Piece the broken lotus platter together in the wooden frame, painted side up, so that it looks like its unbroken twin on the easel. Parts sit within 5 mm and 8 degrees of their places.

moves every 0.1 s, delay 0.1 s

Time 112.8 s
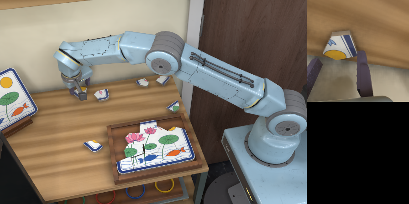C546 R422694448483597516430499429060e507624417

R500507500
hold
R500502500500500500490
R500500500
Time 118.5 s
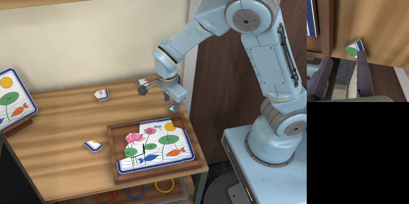C546 R511687432502600500436501577041e551575395

R501508503500497501500
hold
hold
hold
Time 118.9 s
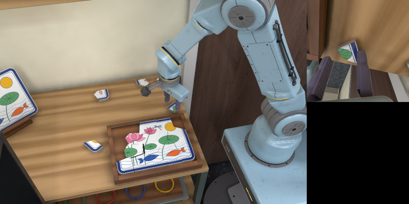C546 R511690434500600500432500573041e549576399

R500500500
R500503501
R500507500
R500511500
R500512500
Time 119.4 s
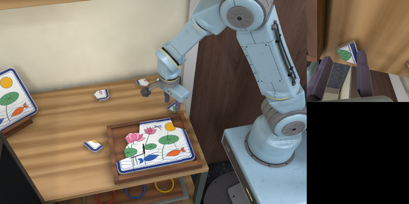C546 R511691434500600500432500574041e548577399

R500511500
R500508500
R500505500
hold
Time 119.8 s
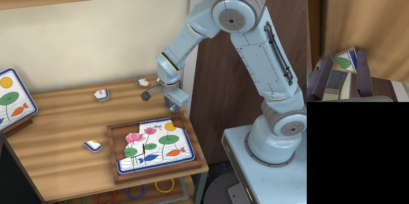C546 R511696434500600500432500574041e545579400

R500501499499500500489
hold
hold
hold
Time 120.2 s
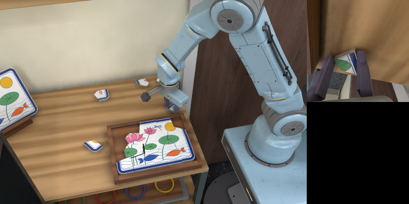C546 R511697434500600499432500574034e544579401

hold
R500499500500500500495
R500496500
R500491501
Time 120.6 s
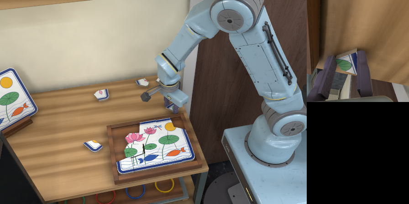C546 R511696434500600499432501574034e544579401

R499484499
R498477496501498500500
R493477490501495500500
R486481480500490500500
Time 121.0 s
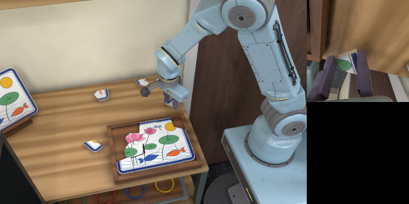C546 R510688432500600500431500572034e549576399

R478489469500485500500
R471495459500480500500
R467499454500477500500
R466500452500476500500
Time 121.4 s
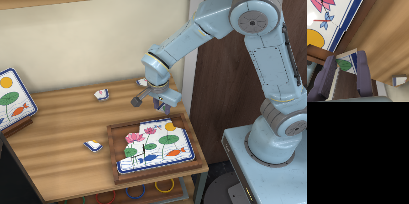C546 R500684418500600500415500553034e552575393

R467501452500476500500
R466501451500476500500
R466500452499476500500
R466500452499476500500
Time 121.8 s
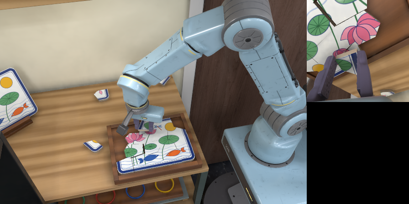C546 R485684396500600500402500518034e546579385

R468501455500477501500
R471504459500480501500
R478506468500484500500
R485507478500489500500
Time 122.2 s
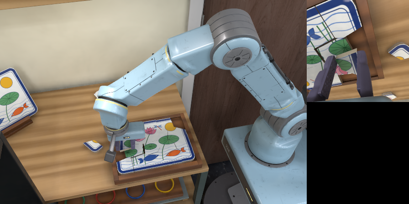C546 R471685378500600500401500486034e538586378

R492504489499495501500
R497502496
R499500500500500500500
hold
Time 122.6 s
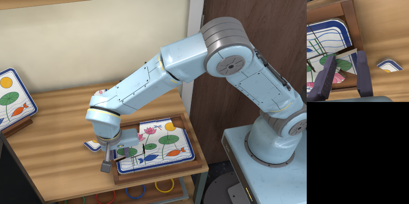C546 R468687373500600499402499478034e535589376

hold
R500502500500498500500
R501504500500496500500
R501505500
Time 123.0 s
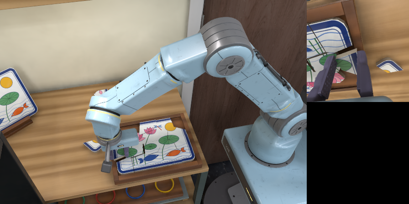C546 R468688373500600499403500476034e535589376

R501504500
R503503500
R505502500
R504501500
